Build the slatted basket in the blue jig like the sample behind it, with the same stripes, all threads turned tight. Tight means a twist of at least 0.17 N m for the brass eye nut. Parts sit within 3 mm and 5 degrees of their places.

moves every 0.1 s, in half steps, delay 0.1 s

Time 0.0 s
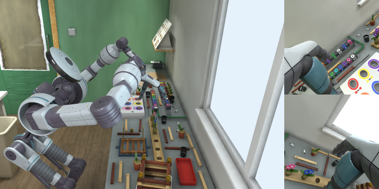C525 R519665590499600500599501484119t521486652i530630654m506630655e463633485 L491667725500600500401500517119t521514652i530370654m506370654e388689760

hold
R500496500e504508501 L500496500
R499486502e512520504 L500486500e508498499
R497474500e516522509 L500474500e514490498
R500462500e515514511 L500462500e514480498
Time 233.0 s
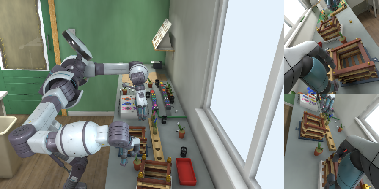C525 R490694477500600500550500586023t524527633i525586635m508554593e374664471 L503699596503600501466500594036t521471653i534414655m509414655e492663730

R485520479499480502500t501503500i501497499m500500499 L493500628500474503500e450496619
R485520479500482500500t501500500i500499500m501500500 L493500628502474501500e445496613
R485520479500482500500t501500500 L493502628502472501500e436498614
R484520478499480502500t500501500i500501500 L493502628502472501500e427498613
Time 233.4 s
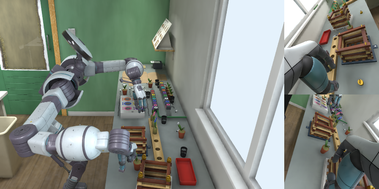C525 R487698472500600500537499593020t524529633i526584635m509554593e375664471 L501699623502600500447501585036t521471653i534414655m509414655e481663756

R485520479499480502500i500501500 L493500628500474503500e419496607
R485520479499480502500 L493502628500474503500e412496604
R485520479499480502500 L493502628502472501500e405496599
R485518477499480502500m499500500 L493500628502472501500e398496596
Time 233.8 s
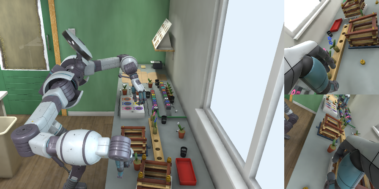C525 R483702468500600500523500597019t525531633i525585635m509554593e377663471 L499699651502600500431501573036t521471653i534414655m509414655e463663779

R484520478499482502500 L491500627500474503500e391496589
R484520478500482500500 L491502627500474503500e385492579
R485520479500480500500 L494500627502472501500e382490573
R484520478499480502500 L494500627502472501500e378488565
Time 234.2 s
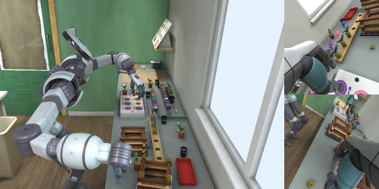C525 R480706463500600501509499600019t524531633i525585635m508554593e379663471 L497699678501600499418501558036t521471653i534414655m509414655e439662799

R485520479499482502500 L495500622502474501500e381492554
R490514483499484502500 L494498600502478501500e403492538
R491512489499488502500 L494500572502484501500e432494522
R498506493 L498502536e465496511
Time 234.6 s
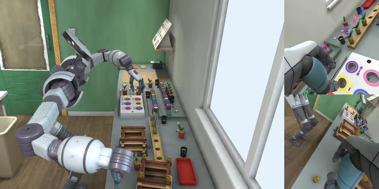C525 R477710459500600500496500600019t524531633i525585635m508554593e381662471 L495699702501600499409501542036t521471653i534414655m509414655e414660810

L500502510e490498503
L502500501
R500502500
L500500500
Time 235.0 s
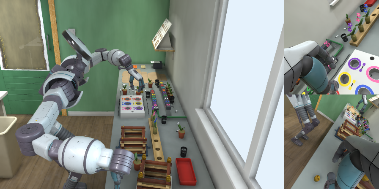C525 R477711458499600500495500600019t524531633i525585635m508554593e381662471 L495699705500600500409500540036t521471653i534414655m509414655e409660812

hold
L500500497
R502498501
L498502499
R499500502
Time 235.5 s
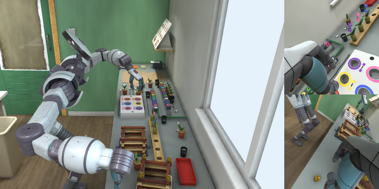C525 R477710458499600500495500600019t524531633i525585635m508554593e381662471 L495699705500600500409500540036t521471653i534414655m509414655e409660812

hold
hold
R501540498
R501580498
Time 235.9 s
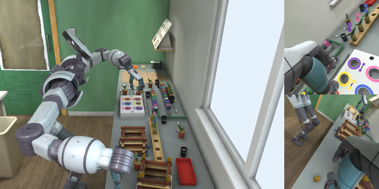C525 R477711458500600500495500600019t524531633i525585635m508554593e381662471 L494699705500600500409500540036t521471653i534414655m509414655e409660812

R498598499
R498596499e500506503
R498594499e506508502
R500588500
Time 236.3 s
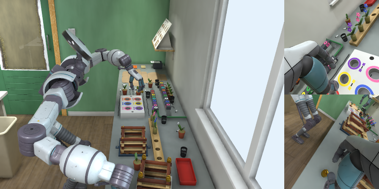C525 R477732458499600500495500600019t524531633i525585635m508554593e382662471 L495699705500600500409500540036t521471653i534414655m509414655e409660812

R500566500
R500536500
R500512500
hold
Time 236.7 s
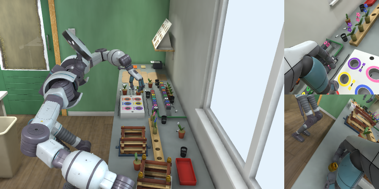C525 R477744458499600500495500600019t524531633i525585635m508554593e385663471 L495699705500600500409500540036t521471653i534414655m509414655e409660812

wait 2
R500502500
R500504500
R500508500
R500512500
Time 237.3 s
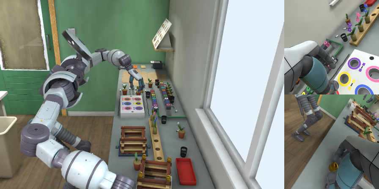C525 R477744458499600500495500600018t524531633i526585635m508554593e384663471 L495699705500600500409500540036t521471653i534414655m509414655e409660812

R500500500
R500498497i499502502
hold
hold
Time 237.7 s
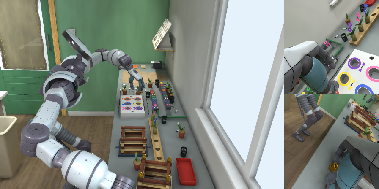C525 R477744458499600500495500600019t524531633i525585635m508554593e384662471 L495699705500600500409500540036t521471653i534414655m509414655e409660812

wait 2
Rt500503500i501497500
R497502500t500505500i501495500
hold
Ri500495500
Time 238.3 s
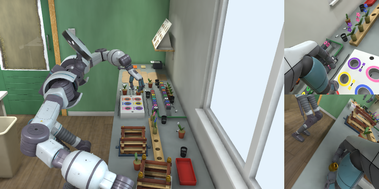C525 R476744458499600500495500600015t524533633i526583635m508554593e384663471 L495699705500600500409500540036t521471653i534414655m509414655e409660812

Ri500496500
Rt499501500i500496500
Rt500502500i501496500
Rt500503500i500501500
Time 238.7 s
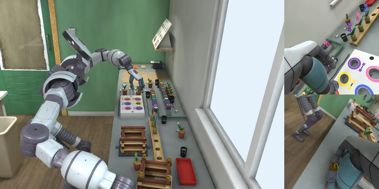C525 R476744458499600500495500600010t524536633i526578635m508554593e384663471 L495699705500600500409500540036t521471653i534414655m509414655e409660812

Rt500501499i500499499
Rt500503499i500497499m501500497
Rt501504498i501494498m501499496
R500496500t500502499i500497499m500500496
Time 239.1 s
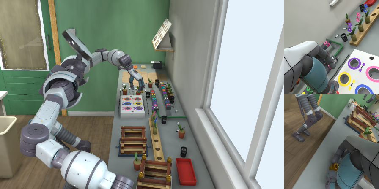C525 R476744458499600500495500600008t524537633i526578635m508554592e384663471 L495699705500600500409500540036t521471653i534414655m509414655e409660812

R502472501i500498500m500500496
R503442502m500500496
R504408508500498500500m500500496
R504386518500494500500t501503500i501496499m500500497
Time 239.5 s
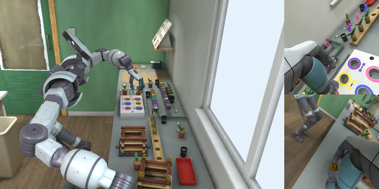C525 R477738458499600500495500600008t524537633i526577635m509554587e383662471 L495699705500600500409500540036t521471653i534414655m509414655e409660812

R513388547500488500500m500501497
R521404577500482500500t501504499i501495498m500501497
R529434603500476503500t500505498m500501497
R533462618500472503500t500506498i500495498m500501497
